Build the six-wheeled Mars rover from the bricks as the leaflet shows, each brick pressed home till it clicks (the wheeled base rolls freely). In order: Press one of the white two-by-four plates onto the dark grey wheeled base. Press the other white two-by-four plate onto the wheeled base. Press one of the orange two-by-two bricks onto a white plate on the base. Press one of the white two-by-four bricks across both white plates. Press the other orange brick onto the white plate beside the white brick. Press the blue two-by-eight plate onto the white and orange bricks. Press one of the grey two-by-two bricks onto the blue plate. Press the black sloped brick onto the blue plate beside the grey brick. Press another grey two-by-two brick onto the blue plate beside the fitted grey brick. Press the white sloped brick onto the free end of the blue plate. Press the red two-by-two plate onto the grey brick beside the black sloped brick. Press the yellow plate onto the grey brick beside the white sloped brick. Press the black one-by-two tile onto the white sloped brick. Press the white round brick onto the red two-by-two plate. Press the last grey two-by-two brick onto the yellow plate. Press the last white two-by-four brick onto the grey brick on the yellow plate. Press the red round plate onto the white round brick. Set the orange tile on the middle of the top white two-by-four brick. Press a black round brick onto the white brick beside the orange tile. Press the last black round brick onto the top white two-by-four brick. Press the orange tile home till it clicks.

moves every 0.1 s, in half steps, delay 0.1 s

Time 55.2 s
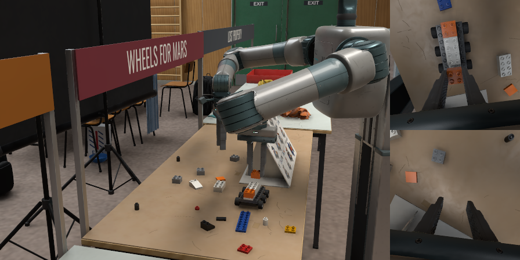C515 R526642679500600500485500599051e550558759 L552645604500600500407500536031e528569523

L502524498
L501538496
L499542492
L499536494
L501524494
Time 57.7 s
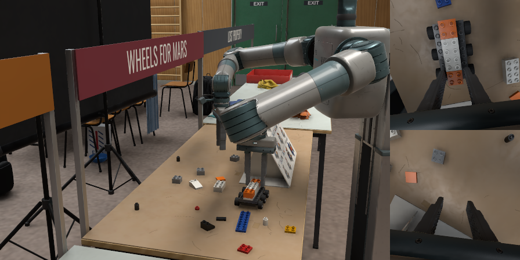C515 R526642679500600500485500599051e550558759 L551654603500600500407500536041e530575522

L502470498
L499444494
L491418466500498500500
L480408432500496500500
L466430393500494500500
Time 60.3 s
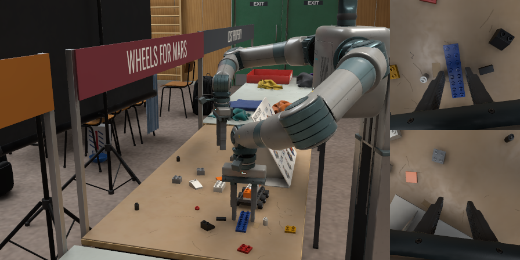C515 R527642678500600500485500599051e550558759 L535662554500600500403500524045e561566478

hold
L502498500500500500483
hold
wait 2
L502502500
L502506500
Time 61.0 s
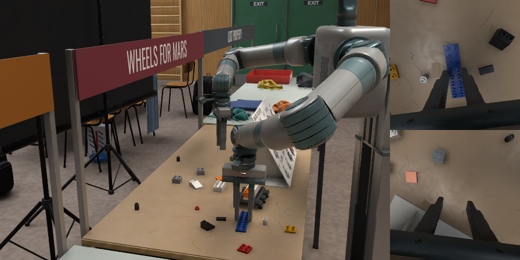C515 R527642679500600500485500599051e550558759 L535662554500600500403500524028e561566478

L502508498
hold
L502504498500500500472
hold
hold
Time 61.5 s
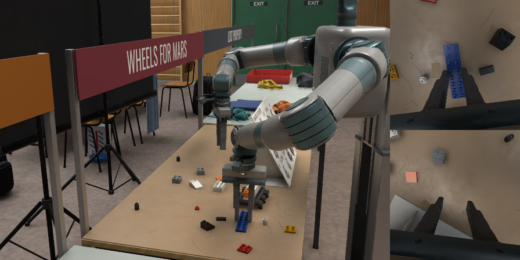C515 R527642679500600500485500599051e550558759 L535663554500600500403500524025e561566478

hold
L502494500500496500500
L502472500500492500500
L503444505500478502500e497470493
L505418509500460502500
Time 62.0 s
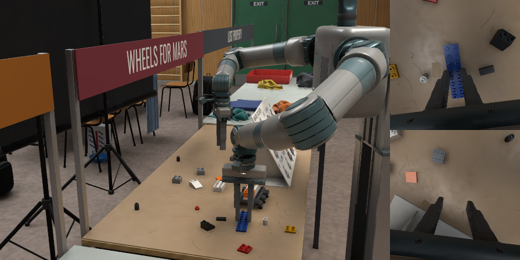C515 R526642678500600500485500599051e550558759 L535662554500600500403500522025e561566478

L509410520500444500500
L512414528500434498500
L514428539500430498500
L517442547500430498500
L520454556500428500500
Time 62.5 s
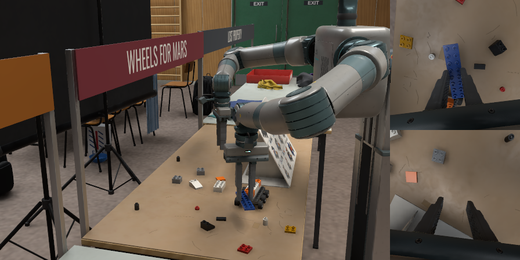C515 R527642679500600500485500599051e550558759 L536645558500600500401500484025e559560478

L521466562500428500500
L524476567500428500500
L525486571500428500500e447520556
L525494575500428500500
L526500579502430500500
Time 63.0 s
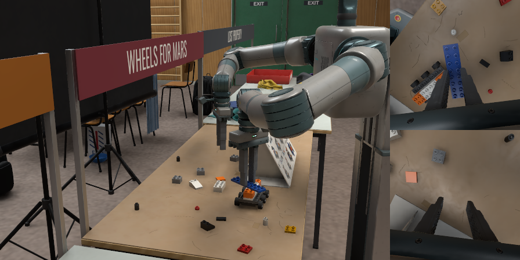C515 R527642679500600500485500599051e550558759 L540638571500600500423500437025e550562487

L528510579502434500500
L528522579502440500500
L524532565500454500500
L516536541
L508530515
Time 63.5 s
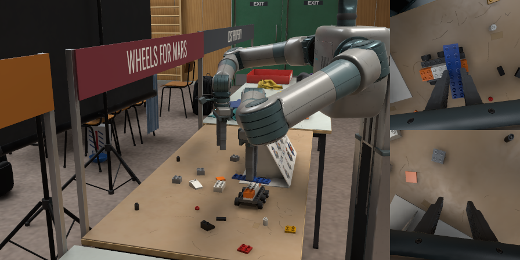C515 R527642679500600500485500599051e550558759 L545641587500600500459500409025e540572503

L504518503502496500500
hold
hold
hold
L500508498
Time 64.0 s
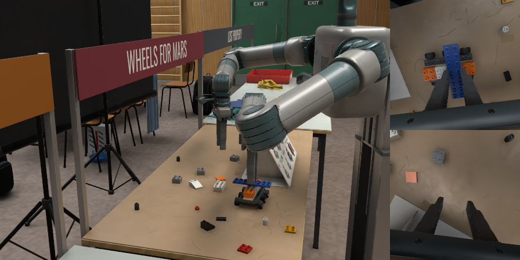C515 R527642679500600500485500599051e550558759 L546645589500600500464500407025e540575505

L500516498
L500518498
L502512498
L500506500
L496502501
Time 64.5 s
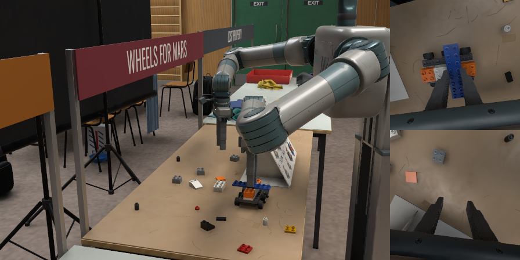C515 R527642679500600500485500599051e550558759 L546648589500600500464500407025e540577504

hold
hold
L500508500
L502516500
L502520498
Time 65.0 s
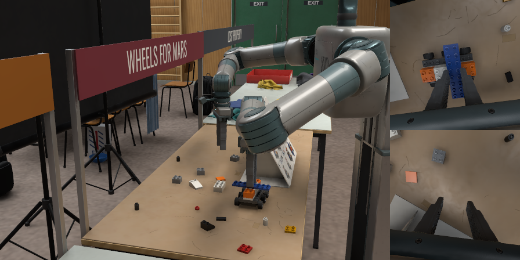C515 R527642679500600500485500599051e550558759 L546648589500600500464500407025e540577505

L502520498
hold
hold
hold
hold
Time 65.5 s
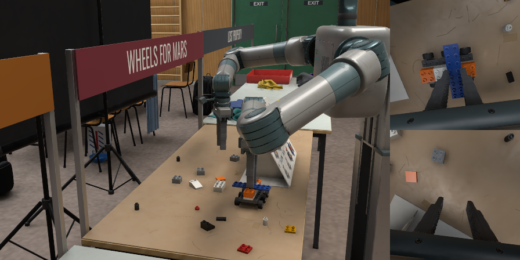C515 R527642679500600500485500599051e550558759 L546649589500600500464500407025e541578505

hold
L501508496
L501502496500500500512
L500500498
L502500498
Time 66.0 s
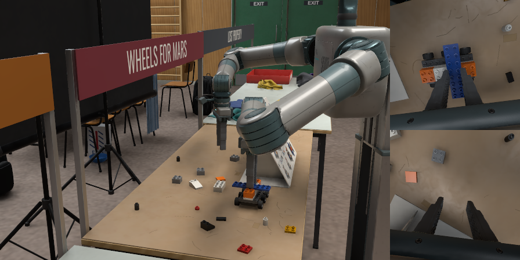C515 R527642679500600500485500599051e550558759 L546649589500600500464500407025e541578504

hold
L502496500
L497478504
L486458512
L454452537500498500500e464462537
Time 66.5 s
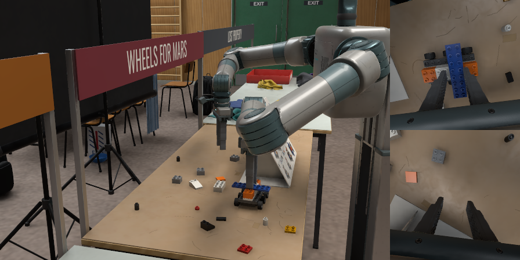C515 R527642679500600500485500599051e550558759 L546648589500600500464500407037e540577505

L421462563
L396476583498496500500
L386488593500494500515
L384494595500494500500
L382500593502494502500
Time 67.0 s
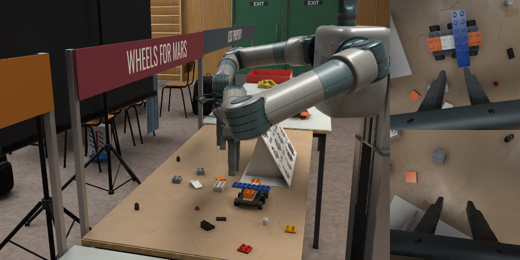C515 R526642679500600500485500599051e550558759 L529641602500600500466500406052e531571517

L382504593502494502500
L382510595502494502500
L382516595502494502500e472496613
L382520593502494502500
L384530591501494504500
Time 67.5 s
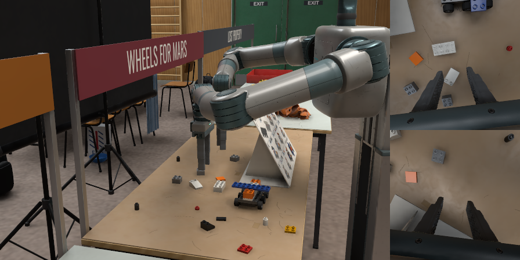C515 R527642679500600500485500599051e550558759 L504643622501600500470500405052e523570539

L391540586501494504500
L414550568
L440554547
L468542523499498504500
hold
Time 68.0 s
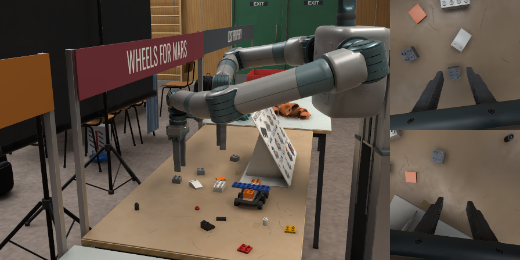C515 R526642679500600500485500599051e550558759 L483651638501600500473500404052e522573563

hold
hold
hold
hold
hold
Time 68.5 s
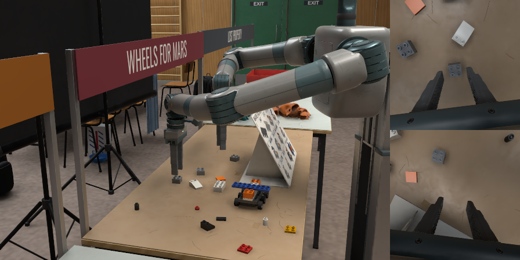C515 R527642679500600500485500599051e550558759 L481654640500600500474500404052e522574566

L501500496
hold
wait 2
L502514498
L500532500502500500500
L502544500
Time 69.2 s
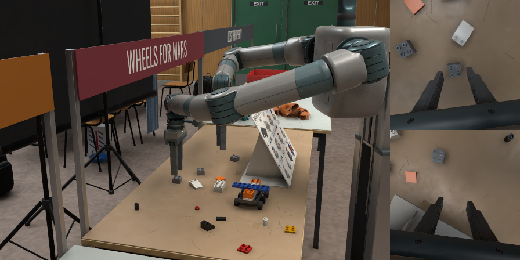C515 R527642679500600500485500599051e550558759 L481655639500600500474500404052e522574566

L500544500
L502530498500500500500
L502516498
hold
hold
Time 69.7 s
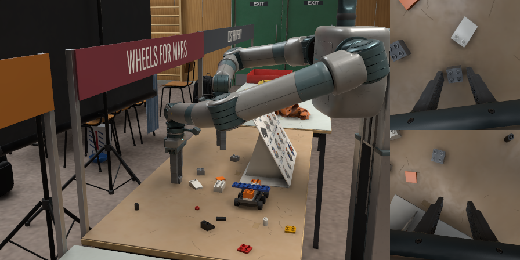C515 R526642679500600500485500599051e550558759 L481663639500600500474500404052e524579567

L502498498
hold
L502498498500500500460
L502498498500500500460
L502498498500500500460
hold
L505486495e496488497
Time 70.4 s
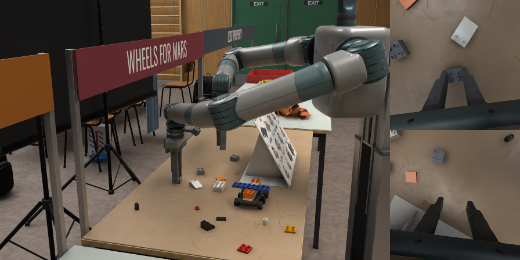C515 R527642679500600500485500599051e550558759 L481663639500600500474500404030e524579568

L512466490
L532446475
L564436451500502500500
L588434429500504500500
L604438415500506498500
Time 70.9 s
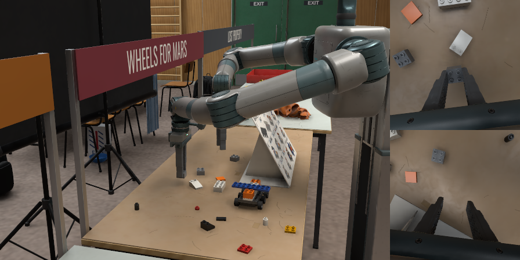C515 R526642679500600500485500599051e550558759 L487655635499600500473500404030e523575560

L613444410e508480384
L615448411501506496500e513480389
L615452411498506498500e516480395
L616454409498506498500e522482400
L618458407498506498500
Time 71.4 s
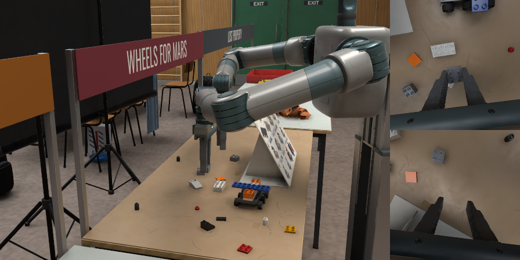C515 R527642679500600500485500599051e550558759 L510644617498600501469500405030e525571535

L618462407499506496500
L620468407499506496500
L620474407498506498500
L613492412
L599518422498504498500
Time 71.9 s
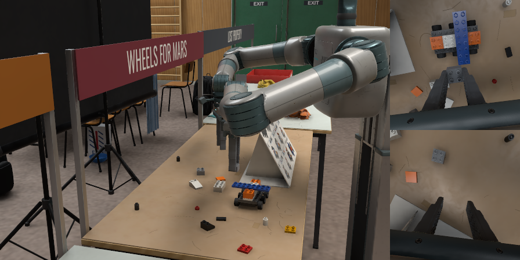C515 R527642679500600500485500599051e550558759 L534637598499600501465500406030e532569515

L574536443
L544542466
L521534485
hold
hold
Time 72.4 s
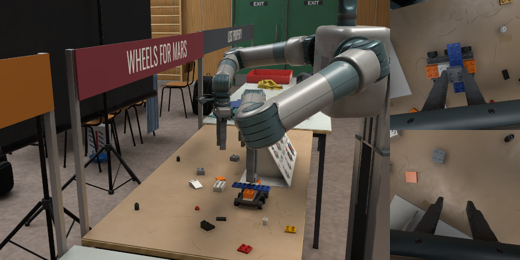C515 R527642679500600500485500599051e550558759 L546643589500600500464500407030e539574505

hold
hold
L499500494
L500502490
L500508490
L501514492
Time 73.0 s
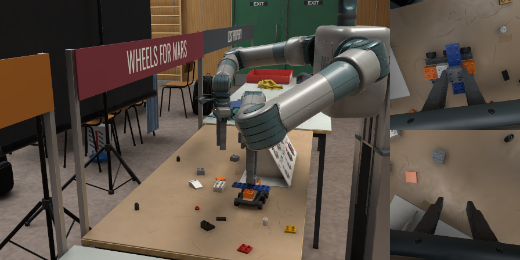C515 R527642679500600500485500599051e550558759 L546644588500600500464500407030e540575504

L503516496
L502512500
L498506502
L493502503
hold
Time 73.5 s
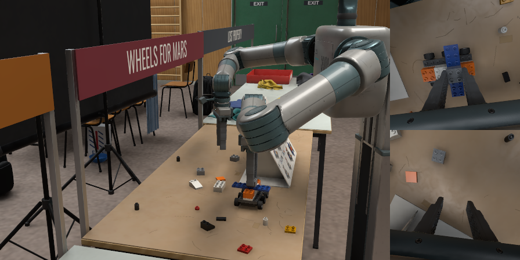C515 R527642679500600500485500599051e550558759 L546646588500600500464500407030e541576503

L498504502
L502510498e500500500
L502516498
L502522498
L502522498
